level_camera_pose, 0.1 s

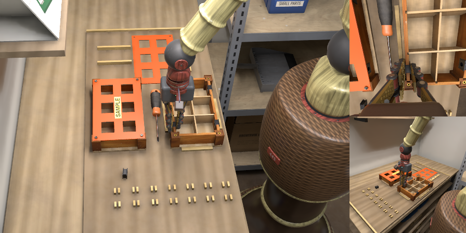R 60 1138 963, 0 100 0, 100 0 10, 12. Base. Camera 1208, 4 75 66, 100 -5 0
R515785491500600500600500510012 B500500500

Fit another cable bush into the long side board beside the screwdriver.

R515785491500600500600500510027
